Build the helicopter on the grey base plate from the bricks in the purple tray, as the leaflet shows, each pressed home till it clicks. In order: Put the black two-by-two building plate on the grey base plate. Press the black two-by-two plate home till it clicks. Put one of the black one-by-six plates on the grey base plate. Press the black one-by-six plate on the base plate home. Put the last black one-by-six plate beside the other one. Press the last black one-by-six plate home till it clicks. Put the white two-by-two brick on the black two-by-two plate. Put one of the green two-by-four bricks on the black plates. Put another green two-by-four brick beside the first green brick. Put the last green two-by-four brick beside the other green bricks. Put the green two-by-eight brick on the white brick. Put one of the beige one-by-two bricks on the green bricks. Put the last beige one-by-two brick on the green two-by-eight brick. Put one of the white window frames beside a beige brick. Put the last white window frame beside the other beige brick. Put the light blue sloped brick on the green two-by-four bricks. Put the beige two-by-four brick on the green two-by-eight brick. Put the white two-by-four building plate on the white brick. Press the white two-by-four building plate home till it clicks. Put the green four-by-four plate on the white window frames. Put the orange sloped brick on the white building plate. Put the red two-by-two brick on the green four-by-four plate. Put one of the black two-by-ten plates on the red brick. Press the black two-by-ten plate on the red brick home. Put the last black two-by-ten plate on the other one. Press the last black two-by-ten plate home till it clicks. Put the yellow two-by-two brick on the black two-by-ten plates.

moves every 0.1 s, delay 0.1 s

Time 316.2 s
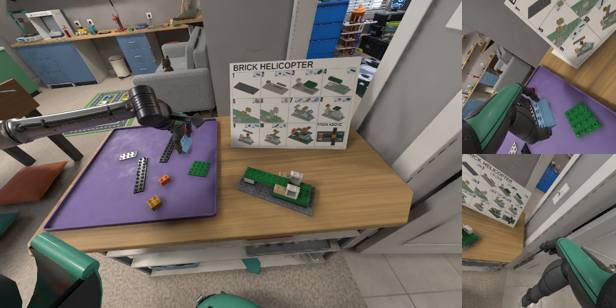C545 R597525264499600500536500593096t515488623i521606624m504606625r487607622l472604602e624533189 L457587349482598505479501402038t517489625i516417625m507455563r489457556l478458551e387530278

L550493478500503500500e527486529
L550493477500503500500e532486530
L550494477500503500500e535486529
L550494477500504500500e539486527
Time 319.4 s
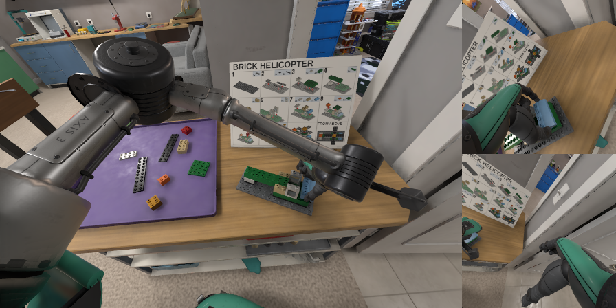C545 R597525264499600500536500593096t515488623i521606624m504606625r487607622l472604602e624533189 L545598308483598509459501409038t516489624i516417625m507455563r489457556l478458551e465523307

L497504502
L499504502
L500504501
L500504500
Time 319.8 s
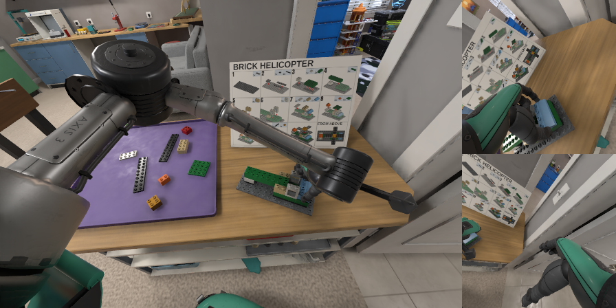C545 R597525264499600500536500593096t515488623i521606624m504606625r487607622l472604602e624533189 L544599309483598509456501410038t516489624i516417625m507455563r489457556l478458551e464524308

L499506500
L499507500
L499509500
L499510500
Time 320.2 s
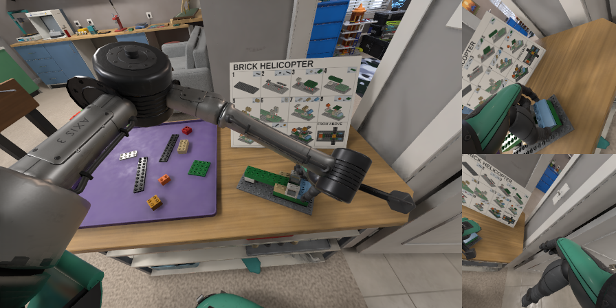C545 R597525264499600500536500593096t515488623i521606624m504606625r487607622l472604602e624534189 L544600309484598509456501410038t516489624i516417625m507455563r489457556l478458551e464525308

L499512500
L499513500
L499513500
L498514500
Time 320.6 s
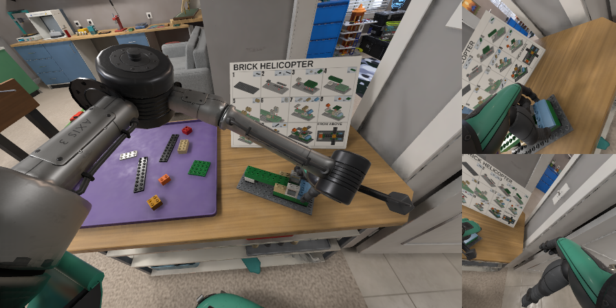C545 R597525264499600500536500593096t515488623i521606624m504606625r487607622l472604602e624534189 L545601309484598510456501410038t515489624i515418625m507455563r489457556l478458551e465525308

hold
hold
hold
L498509500t502479497i502520497
L498506500t501500500i500501500
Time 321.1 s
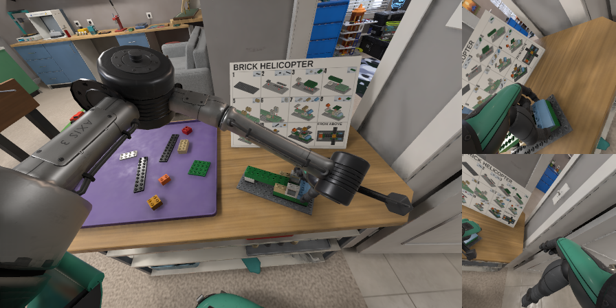C545 R597525264499600500536500593096t515488623i521606624m504606625r487607622l472604602e624534189 L545602309484598510456502410038t514489624i515418625m507455563r489457556l478458551e465526308

L498504500t500501500i500499500
L499501500
Lt500501500i500500501e501495499
Lt500501500i500499500
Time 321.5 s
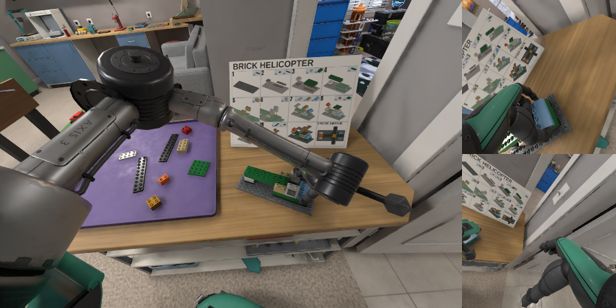C545 R597525264499600500536500593096t515488623i521606624m504606625r487607622l472604602e623533189 L544602309483598509456501410042t514492624i515415625m507455563r489457556l478458551e464526308

Lt500506500i500495500m500501503r500501502l500501502
Lt500504500i500494500m500501506r500501504l500501503
L500498500t500506500i500492500r501503505l501502506
L499494500t500502500i500497500m500500506r500501506l501501504
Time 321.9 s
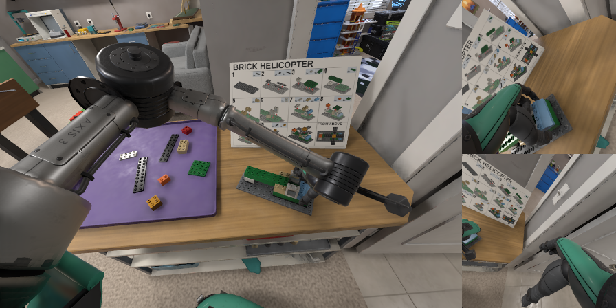C545 R597525264499600500536500593096t515488623i521606624m504606625r487607622l472604602e624533189 L544602309483598509456501410048t514496624i515411625m507456565r490458558l478459552e465525308

L499487500i501500500m500500506r500500504l500500503
L499479500i500502500r500500504l500500502
L497471502500499500500t501500500r500500502
L490468506500498499500m500500501r500500502
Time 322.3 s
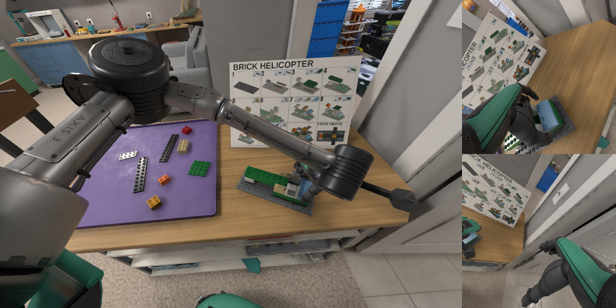C545 R597525264499600500536500593096t515488623i521606624m504606625r487607622l472604602e624533189 L544597309483598509456501410051t514498624i515408625m507456573r490459564l478460557e463522308

L475478515499497499500r500500501l501500501e470486502
L460491524499495498500t500501500i500499500
L452500528499494498500
L451504528499494498500l500501501
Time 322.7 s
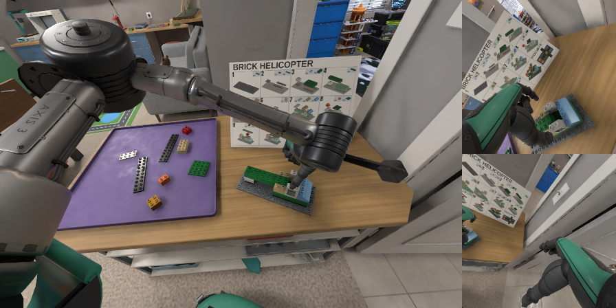C545 R597525264499600500536500593096t515488623i521606624m504606625r487607622l472604602e623533189 L531587316485599507462501408051t515498624i515408625m507456574r490460566l479460559e444518309

L452505528498494498500i500499500e449503494
L453505528498494498500e451502490
L452505528499494498500
L452505528500494498500
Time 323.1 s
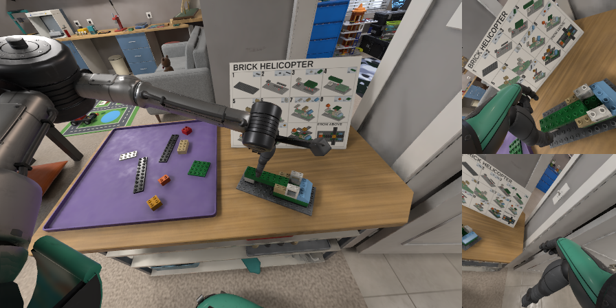C545 R597526265499600500536500593096t515488623i521606624m504606625r487607622l472604602e623533188 L511590329488599504470500405052t515499624i515407625m507456574r490460566l478461559e423521305

L452505528499494498500
L452505528499494498500e461507480
L452505528499493498500
L453505528500493497500
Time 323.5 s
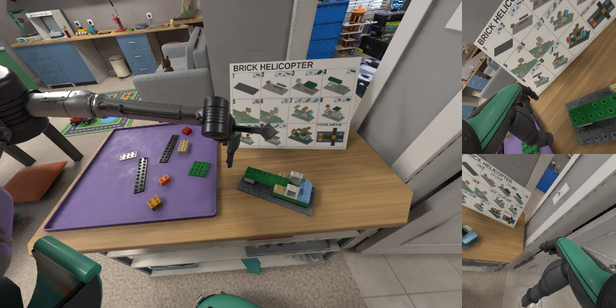C545 R597525264499600500536500593096t515488623i521606624m504606625r487607622l472604602e624533188 L493592339491600502477500403052t515499624i515407625m507456574r490460566l478461559e409523299

L452504528500494497500
L452505528500494498500
L452505528500494498500
L453505528500494498500e484505483
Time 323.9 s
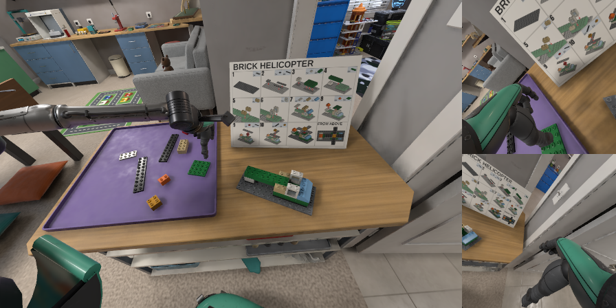C545 R597525264499600500536500593096t515488623i521606624m504606625r487607622l472604602e624533189 L472594351495600501487500401052t515499624i515407625m507456574r490460566l478461559e396528289

L454505528500494497500e486503484
L456505526500494497500
L462506522500495498500
L471507517500496499500
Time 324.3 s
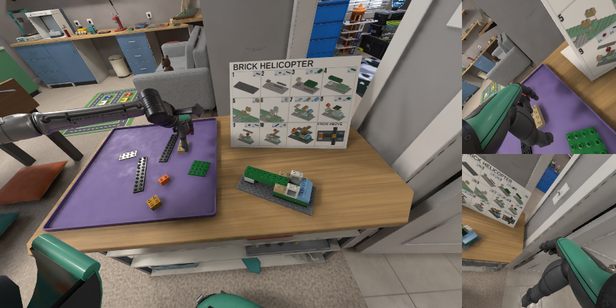C545 R597525264499600500536500593096t515488623i521606624m504606625r487607622l472604602e624533189 L452596363499600500496500400052t515499624i515407625m507456574r490460566l478461559e389530282

L482509510
L492510505
L498506501
L500502500
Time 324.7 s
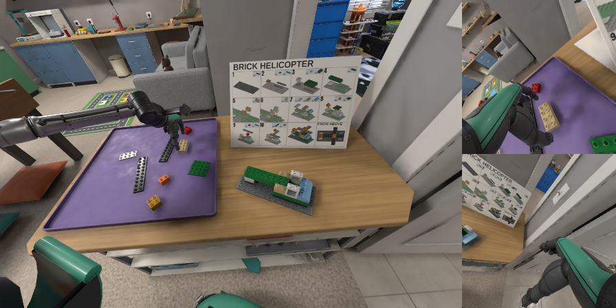C545 R597525264499600500536500593096t515488623i521606624m504606625r487607622l472604602e624533189 L443600368500600500499500400052t515499624i515407625m507456574r490460566l478461559e388531280

hold
hold
L500504501501500500500
L500509502
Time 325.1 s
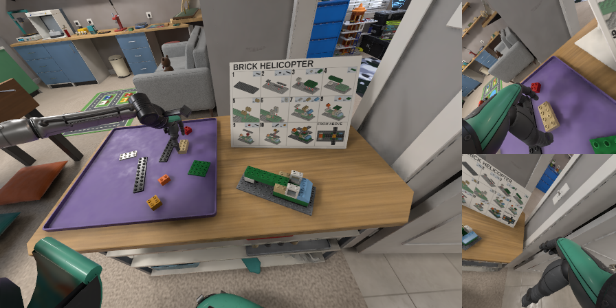C545 R597525264499600500536500593096t515488623i521606624m504606625r487607622l472604602e624533189 L443601369500600500499500400052t515499624i515407625m507456574r490460566l478461559e389532281

L499512501
L500513500
L500511500
L500508500
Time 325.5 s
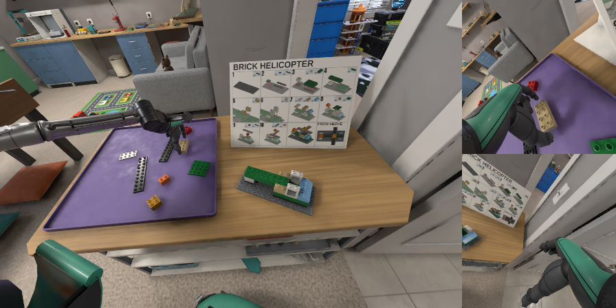C545 R597525264499600500536500593096t515488623i521606624m504606625r487607622l472604602e624533189 L443606369500600501499501400052t515499624i515407625m507456574r490460566l478461559e389532282

hold
hold
hold
Lt500494500i500505500
hold
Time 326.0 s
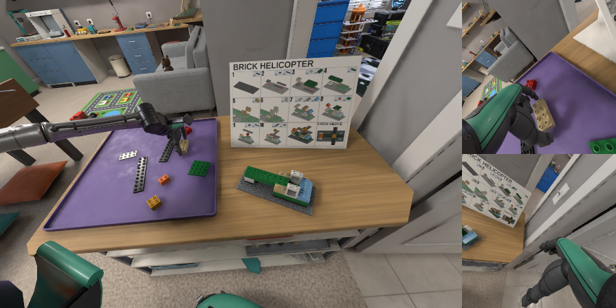C545 R597525264499600500536500593096t515488623i521606624m504606625r487607622l472604602e624533189 L443607369500600501499501400051t515498624i515408625m507456574r490460566l478461559e390532282

Lt500494500i500505500
Lt500494500i500505500
Lt500495500i500505500
Lt500495500i500505500
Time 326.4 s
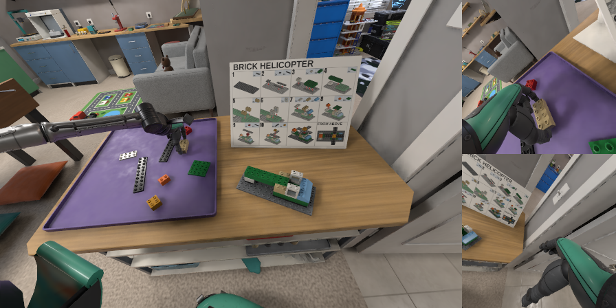C545 R597525264499600500536500593096t515488623i521606624m504606625r487607622l472604602e624533189 L443607369500600501499501400041t515491624i515414625m507456574r490460566l478461559e390532282

Lt500493500i500507500
Lt501478498i502521498m500500498r500500498l501499498
Lt503465493i504535493m500500497r500500497
Lt503461491i504538491m500500497l501499497
Lt503460490i504540490m500500497r500500497
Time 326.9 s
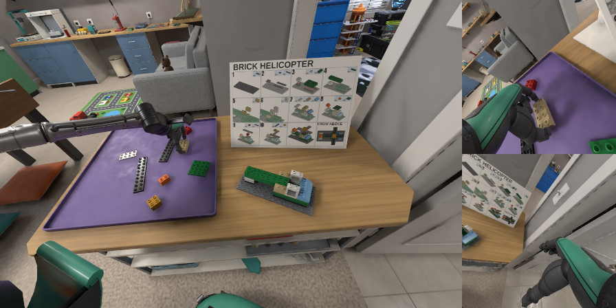C545 R597525264499600500536500593096t515488623i521606624m504606625r487607622l472604602e624533189 L443607369500600501499501400037t515488624i516416626m507456572r490460564l479460558e390532282

Lm500500497r500500497l500500498
Lm500500497l500500498
Lm500500497r500500497l500500498
hold
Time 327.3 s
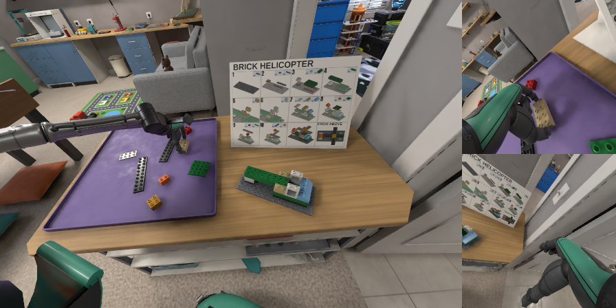C545 R597525264499600500536500593096t515488623i521606624m504606625r487607622l472604602e624533189 L443607369500600501499501400037t514488625i515416625m507456568r490460561l479460555e390532282

L500495500t504461489m500500497r500499497l500499498
L500487499
L505479496
L514475491500502500500m500499498r500499498l500499498
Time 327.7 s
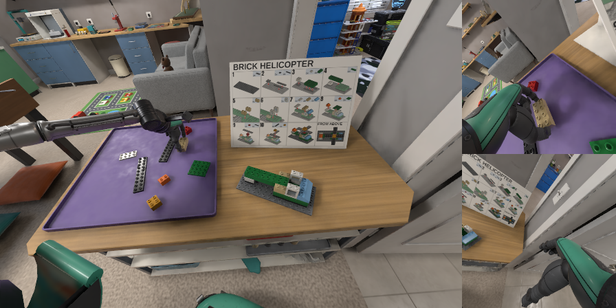C545 R597525264499600500536500593096t515488623i521606624m504606625r487607622l472604602e624533188 L443604369500600501499501400037t515488624i515416625m507456565r490459558l478459553e389532281

L525477485500504500500
L536483478500505500500e503495504
L542489474500506500500r499498499e506493508
Re500499499 L544492472500506500500e509493510
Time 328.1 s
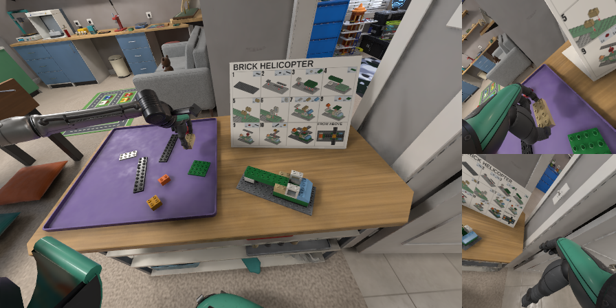C545 R597525264499600500536500593096t515488623i521606624m504606625r487607622l472604602e624533189 L456595361500600501493501400037t515488624i515416625m507455563r490458556l478458551e389531281

L545493472499506500500e511494513
L545493472499507500500e515493516
L544494471499507500500e517492517
L544493472500507500500e520492518
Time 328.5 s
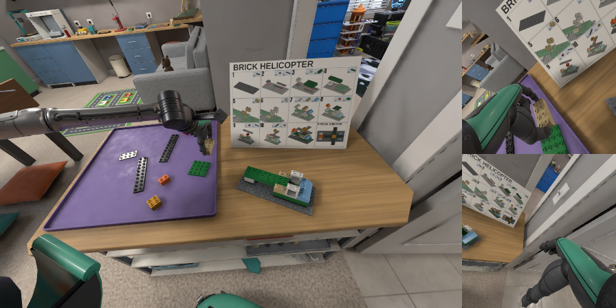C545 R597525264499600500536500593096t515488623i521606624m504606625r487607622l472604602e624533188 L475592349500600501484501401037t515488624i515416625m507455563r489457556l478458551e394528287

L544493473500507499500e521491518
L544493472499506499500
L545493472499506500500
L545493472500507500500
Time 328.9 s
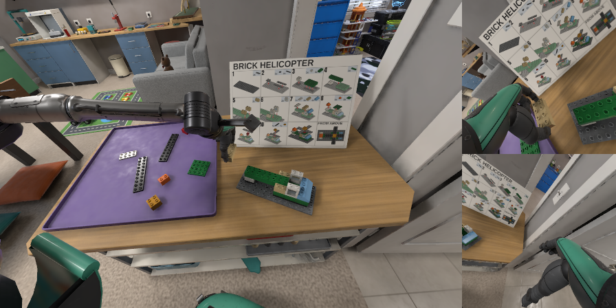C545 R597525264499600500536500593096t515488623i521606624m504606625r487607622l472604602e624533189 L494589337500600501474501403037t515488624i515416625m507455563r489457556l478458551e403524295

L544494472500507500500e534489518
L544493472499507500500
L543493473500506500500
L541496474500506500500
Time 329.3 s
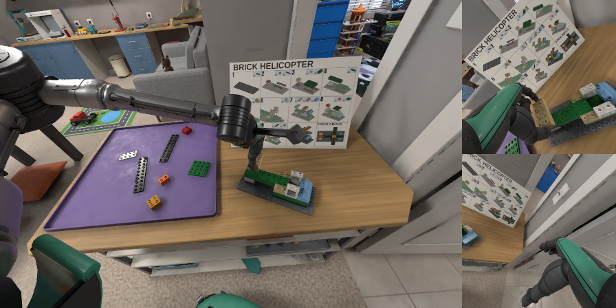C545 R597525264499600500536500593096t515488623i521606624m504606625r487607622l472604602e624533189 L514587325500600500465500406037t515488624i515416625m507455563r489457556l478458551e418520303

L535501478500505499500e535496509
L526508484500504499500
L515512490
L506514496499501500500
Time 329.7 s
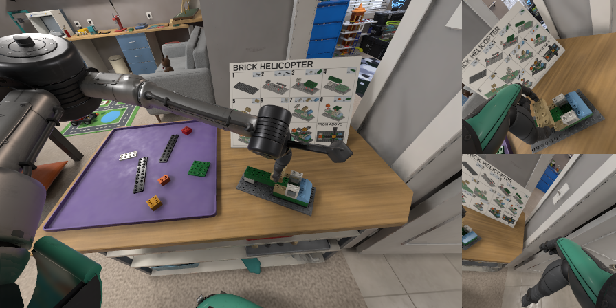C545 R597525264499600500536500593096t515488623i521606624m504606625r487607622l472604602e623533188 L527589317500600501459501409037t515488624i515416625m507455563r489457556l478458551e433519308

L501510499t505461490
L499505500
hold
hold
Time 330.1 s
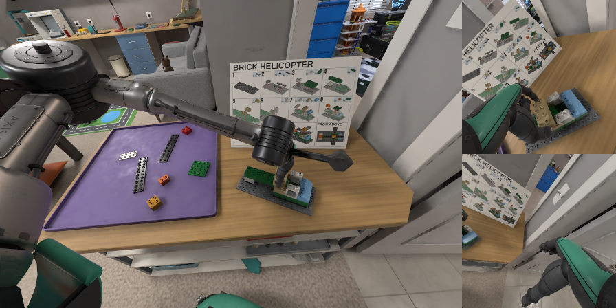C545 R597525264499600500536500593096t515488623i521606624m504606625r487607622l472604602e624533188 L528592316500600500458500409037t517488624i515416625m507455563r489457556l478458551e435521308

L500499500
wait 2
L500499500
hold
L500499501
Lt502461489
hold
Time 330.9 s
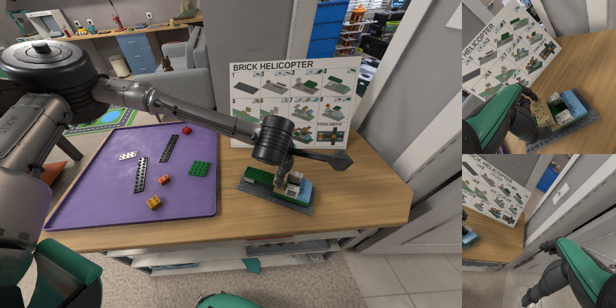C545 R597525264499600500536500593096t515488623i521606624m504606625r487607622l472604602e624533188 L528592316500600500458500409037t517488624i515416625m507455563r489457556l478458551e435521308

L500500499
L502502497501502500500
L503504496501504501500
L503505498
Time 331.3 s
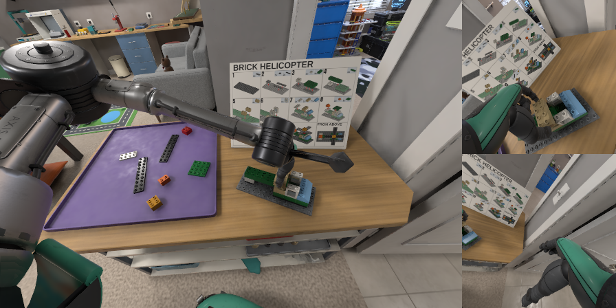C545 R597525264499600500536500593096t515488623i521606624m504606625r487607622l472604602e624533188 L529593316500600500456500410037t516488624i515416625m507455563r489457556l478458551e436521308

L502505500500502500500
L501504501
L500503501
L500503501
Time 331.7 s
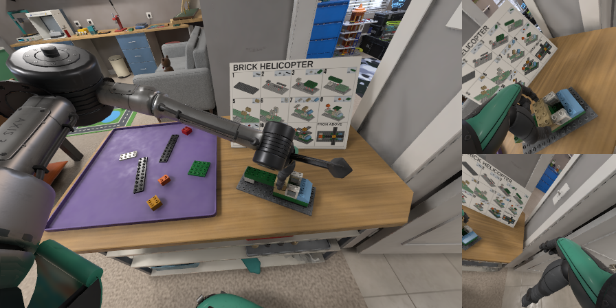C545 R597525264499600500536500593096t515488623i521606624m504606625r487607622l472604602e624533188 L529595316499600500454500411037t516488624i515416625m507455563r489457556l478458551e436523309

L500504500
L500505500
L500506500
L500508500
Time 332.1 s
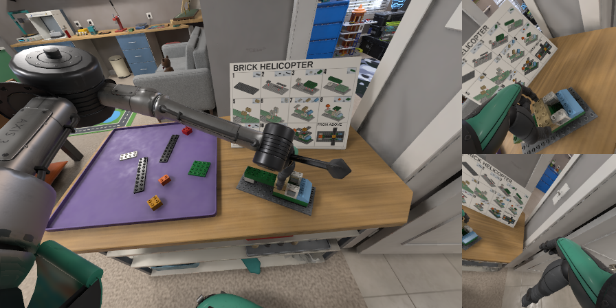C545 R597525264499600500536500593096t515488623i521606624m504606625r487607622l472604602e624533189 L530595316500600501454501411037t516488624i515416625m507455563r489457556l478458551e437523309

L499509500t501461490
L499510500
L499512500
L499513500
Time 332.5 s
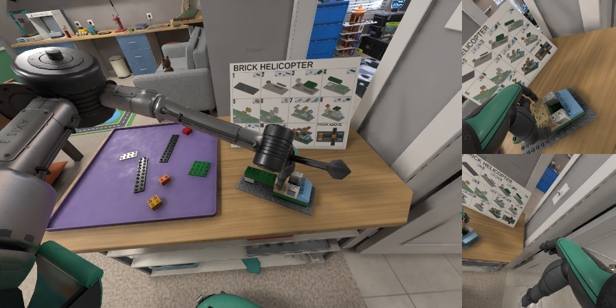C545 R597525265499600500536500593096t515488623i521606624m504606625r487607622l472604602e624534189 L530596317500600501454501411037t516488624i514417625m507455563r489457556l478458551e437524310

L499514500
L499513500e504502501
Re500500501 L499514500
hold
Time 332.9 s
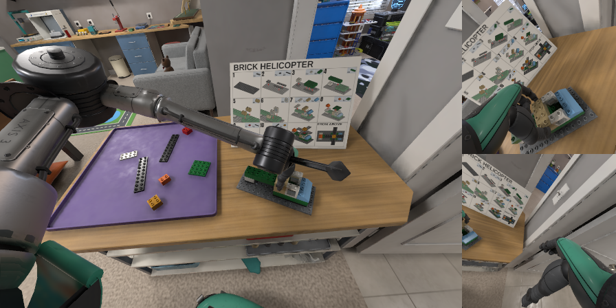C545 R597525264499600500536500593096t515488623i521606624m504606625r487607622l472604602e624533189 L530597316500600501454501411037t515488624i514417625m507455563r489457556l478458551e437523310

hold
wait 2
L499509500t502470494i503530494
L499507500t501489499i501510499
L498505500t500501500i500499500
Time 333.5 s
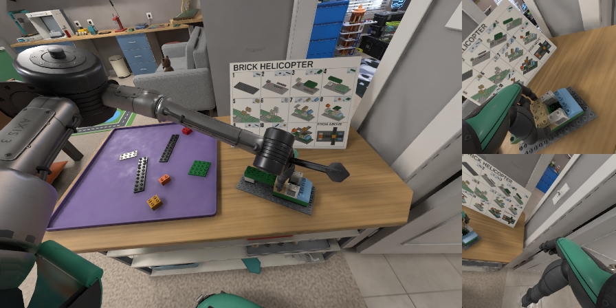C545 R597525264499600500536500593096t515488623i521606624m504606625r487607622l472604602e624533189 L530597316500600501454501411038t515489624i514416625m507455563r489457556l478458551e438523309

L498503500
L499501500t500501500
Lt500501500i500499500
Lt500504500i500496500m500500501
